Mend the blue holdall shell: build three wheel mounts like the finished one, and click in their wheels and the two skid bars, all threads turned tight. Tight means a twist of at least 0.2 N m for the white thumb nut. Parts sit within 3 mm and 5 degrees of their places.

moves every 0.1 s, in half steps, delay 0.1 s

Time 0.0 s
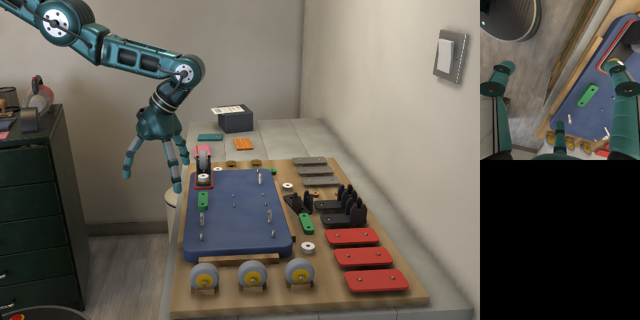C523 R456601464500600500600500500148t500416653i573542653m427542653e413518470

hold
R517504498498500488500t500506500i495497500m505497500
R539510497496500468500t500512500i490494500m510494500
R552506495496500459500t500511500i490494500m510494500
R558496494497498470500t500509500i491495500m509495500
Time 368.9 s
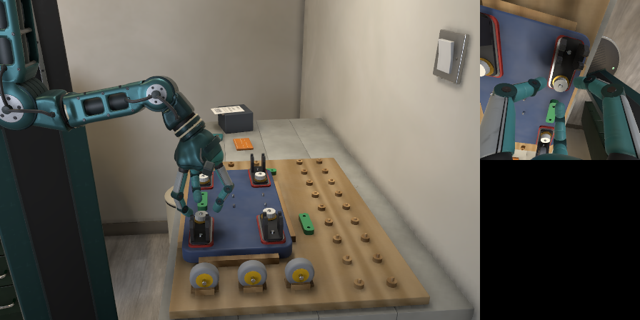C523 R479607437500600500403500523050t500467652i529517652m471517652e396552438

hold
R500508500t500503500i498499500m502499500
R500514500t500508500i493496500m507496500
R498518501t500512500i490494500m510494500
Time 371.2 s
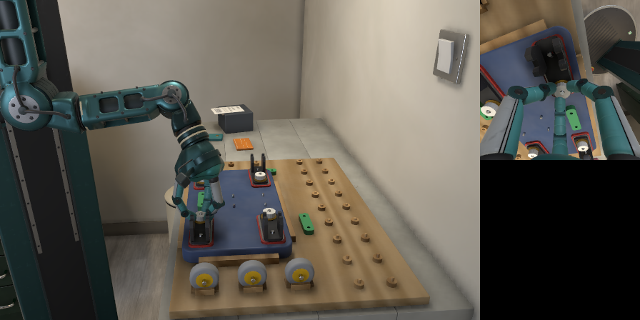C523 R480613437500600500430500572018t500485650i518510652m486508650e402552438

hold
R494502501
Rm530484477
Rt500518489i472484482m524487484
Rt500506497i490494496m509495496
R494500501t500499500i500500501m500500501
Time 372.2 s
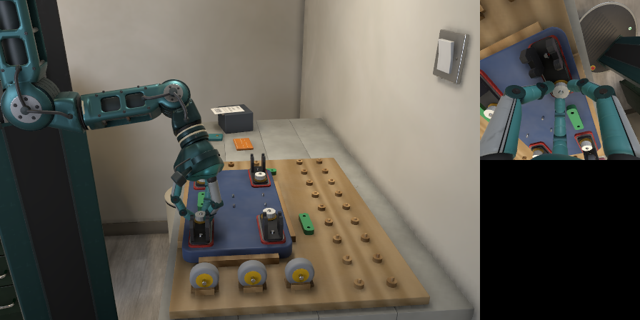C523 R479612437500600499433501574024t500480651i519511652m483510651e403552438

Rt500492500m493504501
Rt500492501
Rt500496501m496502501
Rm498501501
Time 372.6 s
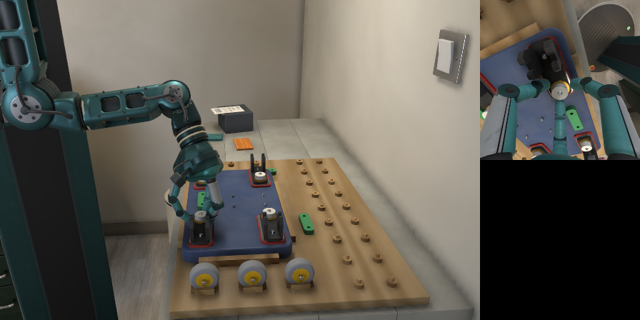C523 R479613437500600500433500575038t500472652i524514652m477513651e403552438

R500496500
R500492500
R500482500
R502468499
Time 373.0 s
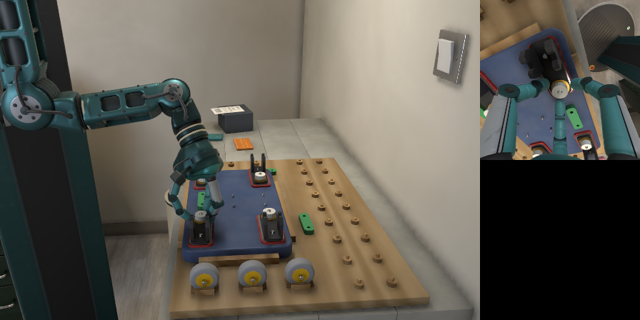C523 R479611437500600500433500575040t500472652i524514652m476514652e403552438

R502446492500506500500
R504432478500514500500
R507442446500536500500
R512462414500560500500
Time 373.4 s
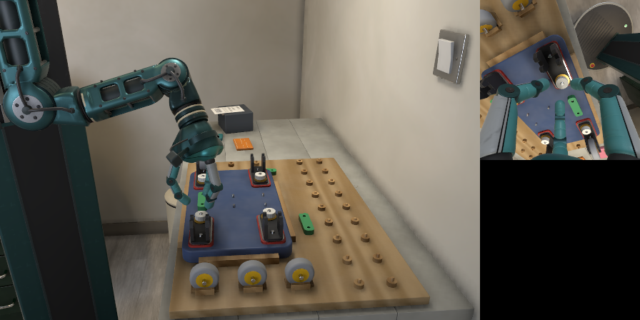C523 R480600434500600500439500579040t500472652i524514652m476514652e404552438

R517480388500582500500
R517494380501594502500
R517506384499598503500
R515516397498592501500
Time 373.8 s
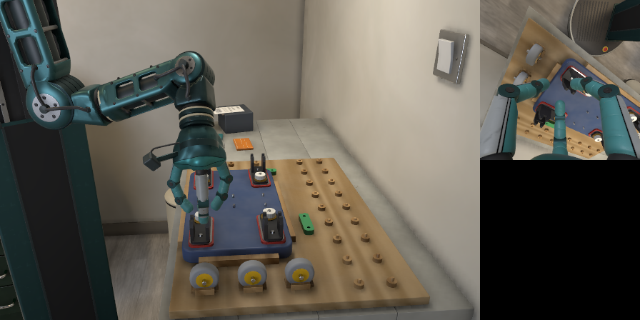C523 R483597412500600501494499600040t500472652i524514652m476514652e415552438

R512534421496576502500
R507548446498556501500
R504548473498532501500
R501536490
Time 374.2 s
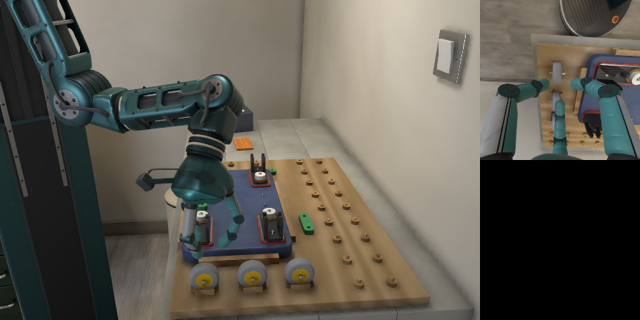C523 R485604397500600501542499591040t500472652i524514652m476514652e429549432

R502518499
hold
R500500500
hold
hold
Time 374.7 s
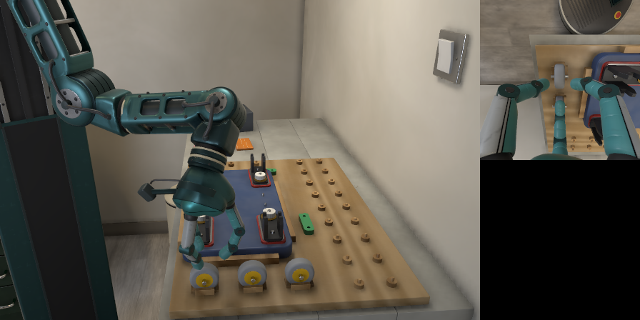C523 R485608396500600500544500590040t500472652i524514652m476514652e430548431

hold
R500508500
R503518501
R503526501
R502528499
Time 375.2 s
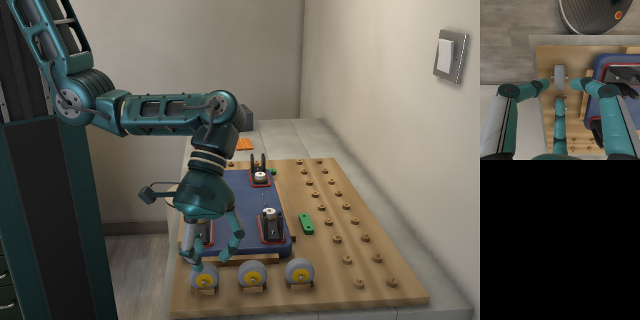C523 R485610396500600500544500590040t500472652i524514652m476514652e430548431

R500524500
R500516500
R500508500
hold
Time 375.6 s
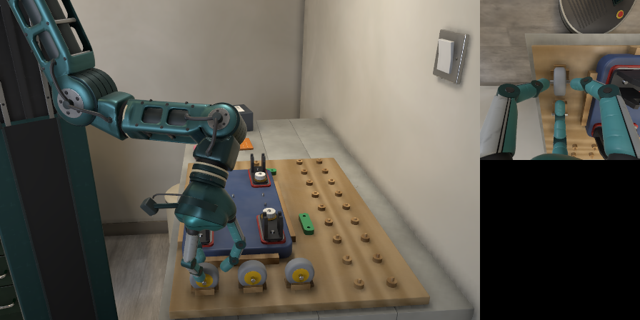C523 R486614396500600500544500590040t500472652i524514652m476514652e431548431

hold
Rt500502500i498499500m502499500
Rt500508500i493496500m507496500
Rt500511500i490494500m510494500
R498500501t500511500i490494500m510494500
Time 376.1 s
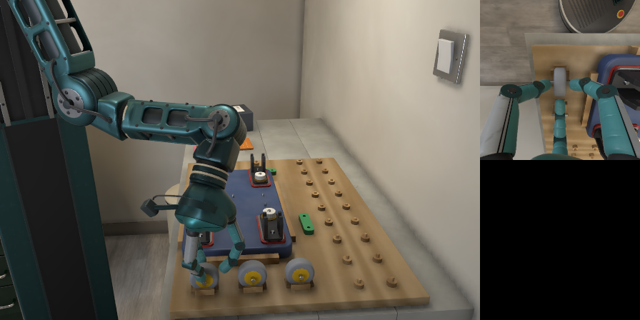C523 R486615396500600500544500590031t500477652i521512652m479512652e431548431

Rt500508500i492496500m508496500
Rt500506496i491495494m509495494
Rt500514491i481489486m518490487
Rt500520488i474485481m524486482
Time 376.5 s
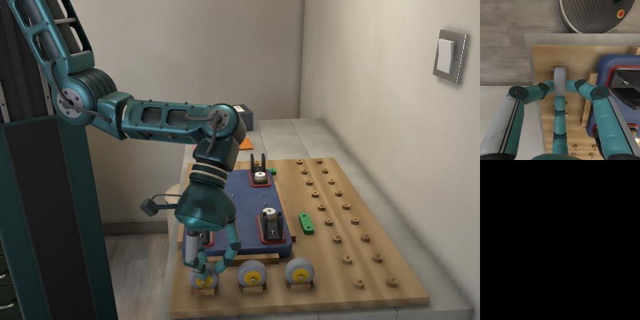C523 R486615396500600500544500590019t500482653i516509653m486508652e431548431

Ri476486483m521488485
Ri476486484m519489487
R500496500
R500490500
R500484500
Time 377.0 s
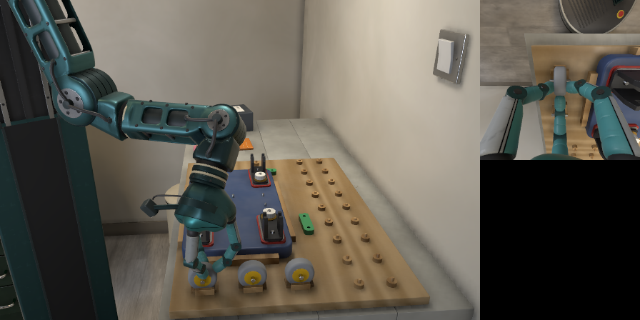C523 R486615396500600500544500590017t500483651i515509651m487507650e431548431

R500476500500496500500
R499466503500488500500
R498442508500470500500i477485484
R497424515500448500500i477485484
